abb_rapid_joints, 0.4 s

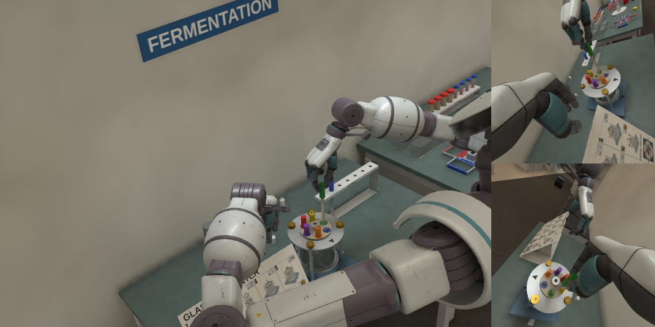R joints 75 38 -56 110 85 -74 -17, 608 -8 361, 1 2 -100, 17 98 2, 3, tips 21 42 153, 24 74 155, 9 56 79. L joints 82 71 -71 122 82 -56 2, 580 243 332, 0 1 -100, -67 74 1, 30, tips 22 -33 153, 34 -84 155, 9 -83 154. Torso joints 543. Base. Camera -386 929 1378, 70 -46 -55, -61 -78 -12
T_ROB_R: MoveAbsJ [74.9,38.1,-56.4,110.1,84.8,-74.4,-17.0], vmax, fine, tool0;
T_ROB_R: g_MoveTo 2.5;
T_ROB_R: Set_thumb [21.5,42.1,153.2];
T_ROB_R: Set_index [23.8,74.4,155.0];
T_ROB_R: Set_middle [8.7,55.8,79.0];
T_ROB_L: MoveAbsJ [81.6,71.1,-71.2,121.9,82.0,-55.9,2.2], vmax, fine, tool0;
T_ROB_L: g_MoveTo 30.4;
T_ROB_L: Set_thumb [21.5,-32.7,153.3];
T_ROB_L: Set_index [34.1,-83.5,154.6];
T_ROB_L: Set_middle [9.4,-83.5,154.1];
Set_torso [543.2];
Set_base [0.0,0.0,0.0];

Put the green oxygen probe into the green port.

T_ROB_R: MoveAbsJ [72.7,38.3,-57.2,109.8,83.1,-72.7,-18.3], vmax, fine, tool0;
T_ROB_R: g_MoveTo 0.0;
T_ROB_R: Set_thumb [25.9,66.1,145.1];
T_ROB_R: Set_index [27.7,50.7,146.2];
T_ROB_R: Set_middle [8.7,54.9,79.5];
T_ROB_L: g_MoveTo 30.6;
T_ROB_L: Set_thumb [21.3,-32.5,153.3];
T_ROB_L: Set_index [33.3,-84.0,155.1];
T_ROB_L: Set_middle [8.8,-83.4,153.8];
Set_base [0.0,-0.1,0.0];
